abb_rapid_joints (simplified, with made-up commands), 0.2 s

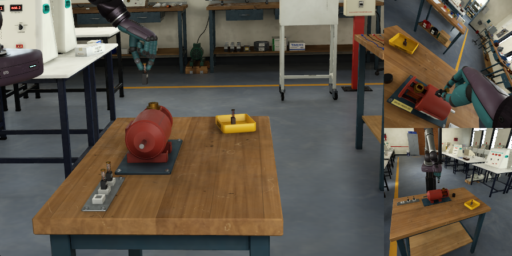R joints -10 20 3 118 22 6 -27, 510 131 259, 0 -1 -100, 95 32 0, 0, tips 15 35 125, 16 57 126, 6 44 65, -10 42 58, -21 41 53. Torso joints 833. Base. Camera 1358 -1442 531, -40 88 -25, 91 40 -3
MoveAbsJ [-10.2,20.3,3.3,117.7,22.4,5.6,-27.4], v10, fine, tool0;
g_MoveTo 0.0;
Set_thumb [15.2,35.5,124.6];
Set_index [15.9,57.0,125.9];
Set_middle [6.2,44.1,65.4];
Set_ring [-9.9,41.8,58.0];
Set_little [-21.4,40.9,52.7];
Set_torso [833.4];
Set_base [0.0,0.0,0.0];

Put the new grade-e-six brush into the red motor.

MoveAbsJ [-28.5,23.2,-8.1,117.1,20.6,3.0,-17.0], v400, fine, tool0;
Set_thumb [15.9,41.7,122.6];
Set_index [16.2,51.5,124.5];
Set_middle [6.2,44.2,66.3];
Set_ring [-10.0,41.6,58.6];
Set_little [-21.0,40.8,53.4];
Set_base [0.0,-0.2,0.0];
